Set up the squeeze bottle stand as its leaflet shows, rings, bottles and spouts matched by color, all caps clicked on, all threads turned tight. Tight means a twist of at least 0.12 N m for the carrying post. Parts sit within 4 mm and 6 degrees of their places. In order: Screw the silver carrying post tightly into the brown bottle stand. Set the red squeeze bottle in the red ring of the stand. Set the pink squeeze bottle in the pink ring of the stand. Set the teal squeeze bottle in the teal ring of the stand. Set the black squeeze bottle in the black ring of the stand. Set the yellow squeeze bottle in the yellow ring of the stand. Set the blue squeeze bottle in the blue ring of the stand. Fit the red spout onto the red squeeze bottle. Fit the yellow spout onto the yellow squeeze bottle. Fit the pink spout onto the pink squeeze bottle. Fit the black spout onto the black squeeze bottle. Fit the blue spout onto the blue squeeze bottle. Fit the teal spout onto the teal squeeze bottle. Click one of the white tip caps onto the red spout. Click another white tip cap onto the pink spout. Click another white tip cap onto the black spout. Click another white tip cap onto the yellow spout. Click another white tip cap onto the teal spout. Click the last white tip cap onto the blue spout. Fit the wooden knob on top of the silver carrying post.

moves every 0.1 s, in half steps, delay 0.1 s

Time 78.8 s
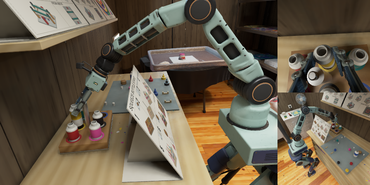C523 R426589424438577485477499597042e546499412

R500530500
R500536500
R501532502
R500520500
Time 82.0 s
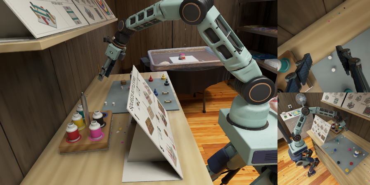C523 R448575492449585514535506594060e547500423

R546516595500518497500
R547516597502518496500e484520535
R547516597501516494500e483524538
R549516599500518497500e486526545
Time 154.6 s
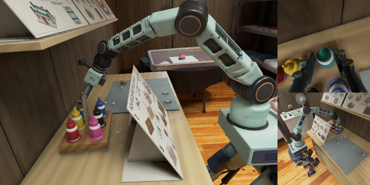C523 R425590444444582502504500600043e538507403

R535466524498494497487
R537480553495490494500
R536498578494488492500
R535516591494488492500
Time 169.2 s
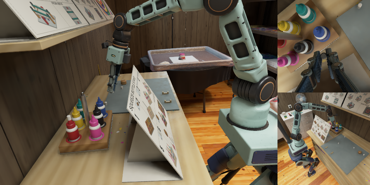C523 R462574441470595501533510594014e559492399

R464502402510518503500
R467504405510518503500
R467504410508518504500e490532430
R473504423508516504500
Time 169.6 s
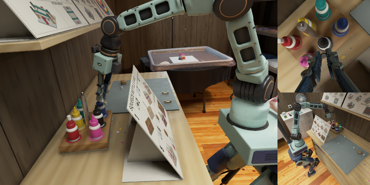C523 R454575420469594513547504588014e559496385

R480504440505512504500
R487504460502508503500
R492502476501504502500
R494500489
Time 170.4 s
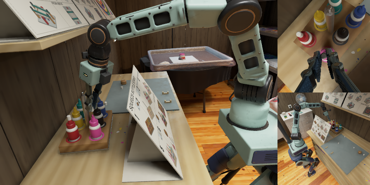C523 R449576405468592520556501583014e557502374

R500522503
R498526501502502499500
R498524501
R500522500
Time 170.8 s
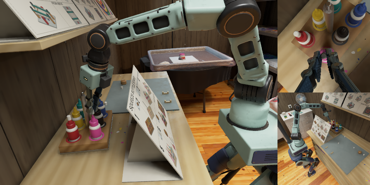C523 R449579405469593522556500583013e556504373

R500520500
R500518500
R503522500
R503528500
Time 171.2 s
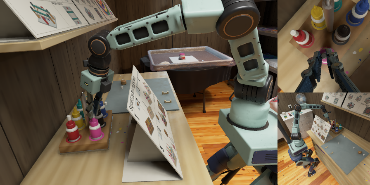C523 R448583405468592522557500582013e555505372

R502534499
R502534499
hold
hold
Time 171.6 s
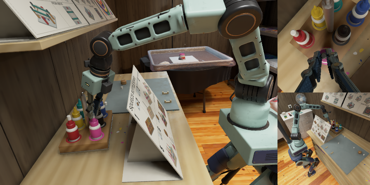C523 R448583405467592522557501582013e555504372

R503518500
R502504499498500494510
R500500500499500496508
hold
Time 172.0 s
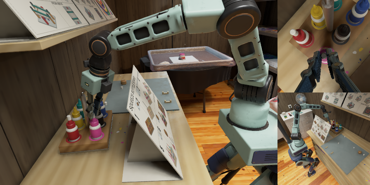C523 R449584405469592522557500582018e556504372

hold
R500498500
R502488499
R503474500
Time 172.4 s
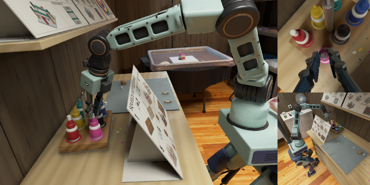C523 R449583405469593522557500582021e555504372

R507460512500502500500
R510456533500506500509
R513470565500510500500e500490517
R517490592500514500500e491494522
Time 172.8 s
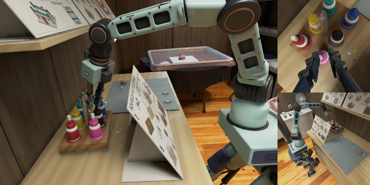C523 R450575410469592523559500581027e557502375

R516506605500516500500e485496526
R515514606500516500500
R514520606500516500500
R513522605500516500500
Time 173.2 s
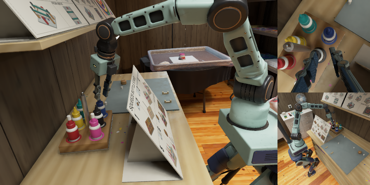C523 R454576433473593526568500573030e554501380

R513524605502516499500
R511526604502516499500
R511528604500516500500e460520533
R511528604501518502500e459522535
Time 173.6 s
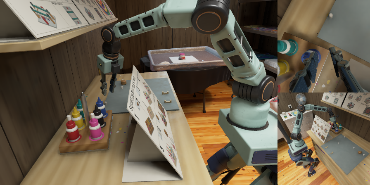C523 R456582456477593529577499564030e547503388

R508530604501518502500e459524543
R508530604500516500500e459526548
R509530606500516500500
R508530604501516502500
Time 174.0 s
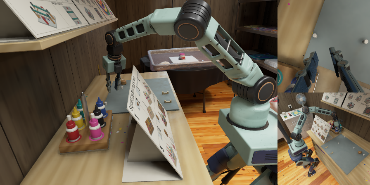C523 R458588479481593531584499554030e538508398

R507530602501516502500
R507530602501516502500
R508530601501516502500
R509528598500514500500
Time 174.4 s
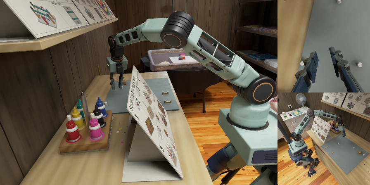C523 R460595502484593534591500542030e529516412

R507522582500512500500e479542558
R505518566501510502500e483536545
R502512543501506502500
R503508528501504502500
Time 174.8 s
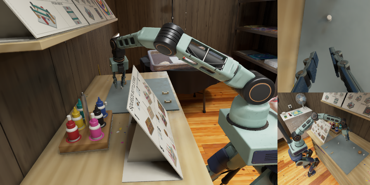C523 R461600519488593535594500534030e524525426

R501504512
hold
hold
hold
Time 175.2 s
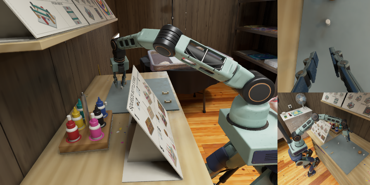C523 R461601521488593535594500533030e524526428

hold
B500497500
B500493500
B500488500
B500483500
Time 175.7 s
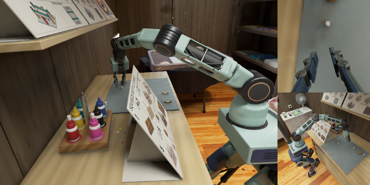C523 R461601523488593535594500533030e524526429

B500478500
B500474499
B500471499
B500468500
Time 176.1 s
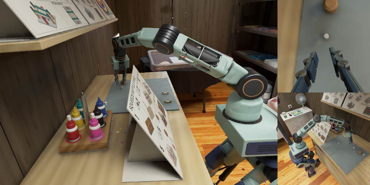C523 R461601534488593535594500533030e524526439

B500466500
B500465500
B500464500
B500463499
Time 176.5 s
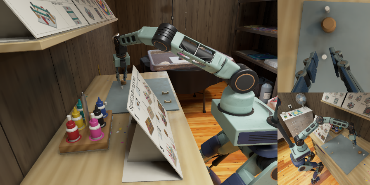C523 R462601549488593535594500533030e524526454

B500464499
B500466500
B500469500
B500471500
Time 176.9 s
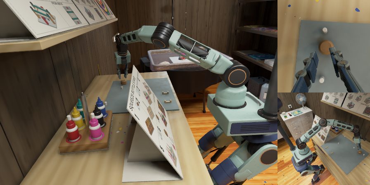C523 R462601565488593535594500533030e525526470

B500475500
B500479500
B500483499
B500488499
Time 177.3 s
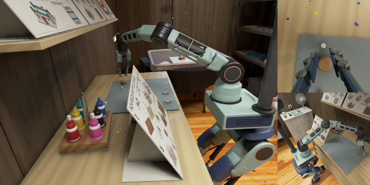C523 R462601575488593535594500533030e525526481

B500493500
hold
hold
R495512504
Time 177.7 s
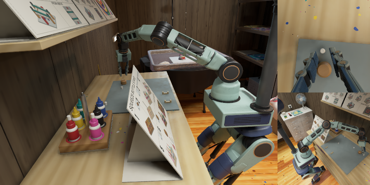C523 R462601578488593535594500533030e525526485

R492528509
R490546513
R491552512
R494542509500498500500
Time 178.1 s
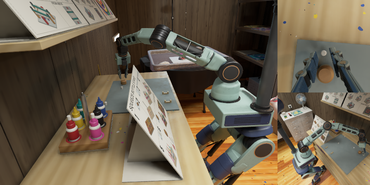C523 R461608580488593535594500533030e523530487

R498526504
R500512503
R500504500
hold
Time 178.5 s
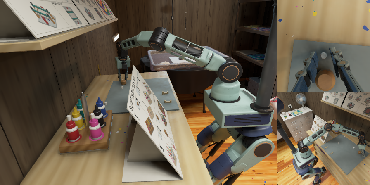C523 R460613581488593535594500534030e522533488

R500498500500500500480
R500500500
hold
hold
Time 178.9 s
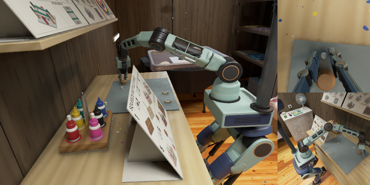C523 R460613581488593535594500534019e522533488

hold
hold
R500500500500500500496
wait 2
R500486500
R499470496
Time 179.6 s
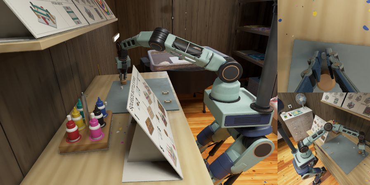C523 R460613581488593535594500534014e522533488

R498450477500498500500
R495438456500494500500
R492440429500490500500
R493456408500490500500e516456425
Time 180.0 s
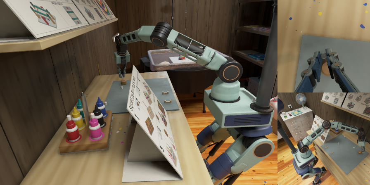C523 R459601574486593535593500537014e524527484

R493468398500490500500
R492472396500488497500
R492478396500488497500
R492480393499488498500
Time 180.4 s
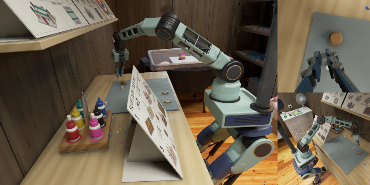C523 R458594552483592534589500545014e529517467

R492480393499488498500
R492482393499488498500e532478439
R492482393499488498500e532482439
R492482393499488498500e534482445
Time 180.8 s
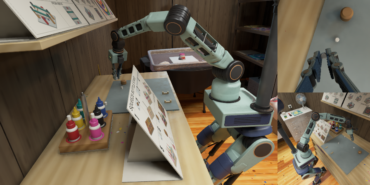C523 R456590528480592532585500553014e537510453

R493482395499488498500e536484451
R492482393498488501500e535486454
R492482396500488500500
R492482396499488498500
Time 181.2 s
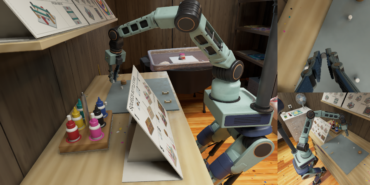C523 R455586504477592530579500561014e545507441

R491482392499488498500
R493482395500488500500
R492484393500488500500
R492484396499488498500e522504466
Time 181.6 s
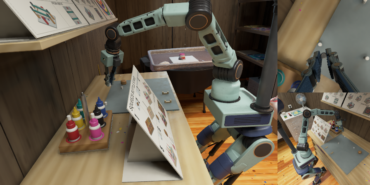C523 R453582481475592528573499568014e552505433

R491482392497488500500e520506467
R492484393497488500500
R491486394500486500500
R489488396500488500500
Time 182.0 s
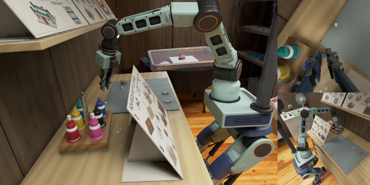C523 R451578457472593525567500574014e557506425

R488490394500488500500
R487494400498488501500
R486498415498490501500
R488500431497492500500e491520482
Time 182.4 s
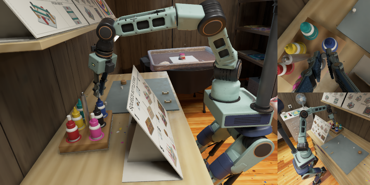C523 R449576434470593523560500580014e558509420

R491502454499494498500
R494500472500496500500
R499500488
hold
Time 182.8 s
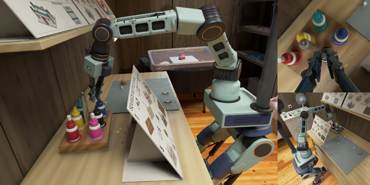C523 R447576425470593521557500582014e556513417

hold
R498500501
R498502501500500500490
R500510500
R501518502500498500500
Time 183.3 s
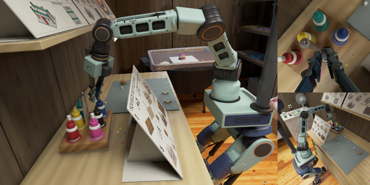C523 R447576425469593521557500582014e556513417

R500522500
R500522500
R500522500
R502520499
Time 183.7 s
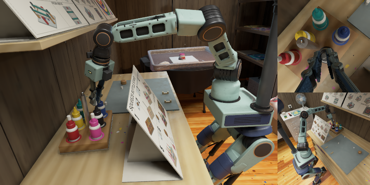C523 R447581425469593521556500583013e556513416

R500520500
R500522500
R502530499
R502534499
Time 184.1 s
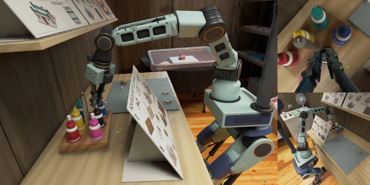C523 R447583425468592521556501583013e557513415

R500536500
hold
hold
R500518500
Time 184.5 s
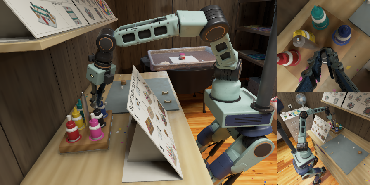C523 R447584425467592521556501583013e557513415

R500502500499500496510
R500500500500500497508
R500500500
hold
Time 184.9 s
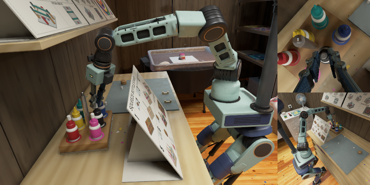C523 R447584425469593521556500583021e557513416

R500496500
R502486499
R503474500
R507458510498494501500
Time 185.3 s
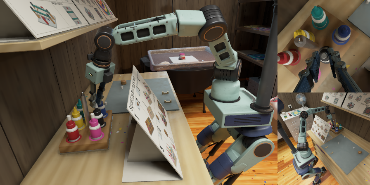C523 R448581425469593521556500583021e557513416

R513446520495488504509
R517452540493478508500e542446536
R516468555494470509500
R516484565494468509500
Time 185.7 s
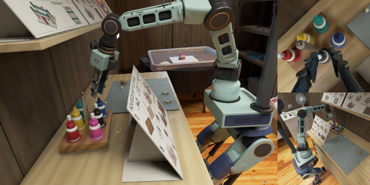C523 R450572432463592514545505589030e563505421

R518492564493466510500
R518496564493466510500
R515498564493468510500
R512502563493468510500
